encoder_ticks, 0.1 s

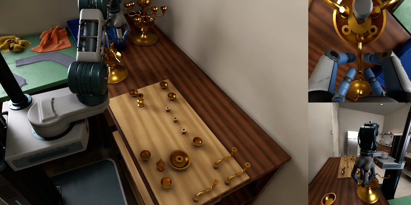R joints -3 -63 45 62 0 71 -24, 430 469 172, 1 3 -100, 0 100 3, 34, tips 0 -27 157, 26 0 157, 0 27 157, -26 0 158. Torso joints 593. Base. Camera 223 -656 853, 24 65 -72, 94 -35 -1
2011,1334,2562,2754,2047,2858,1779,34,0,-27,157,26,0,157,0,27,157,-26,0,158,593,0,0,2048

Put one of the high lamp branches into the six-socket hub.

1998,1349,2543,2741,2047,2889,1777,34,0,-26,157,26,0,157,0,26,157,-26,0,158,593,0,0,2048
